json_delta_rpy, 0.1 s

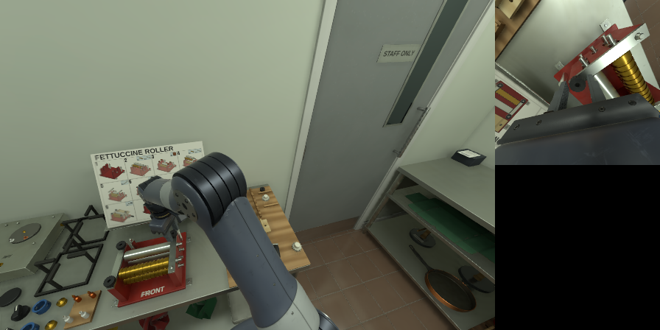R 474 307 144, -1 -1 -100, -93 38 0, 38. Base. Camera 26 133 749, 78 -20 -59, -25 -97 0

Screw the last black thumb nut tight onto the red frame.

{"arm": {"position": {"x": 1.1, "y": -4.2, "z": 6.0}, "rotation": {"roll": -0.3, "pitch": 0.1, "yaw": 1.3}}}
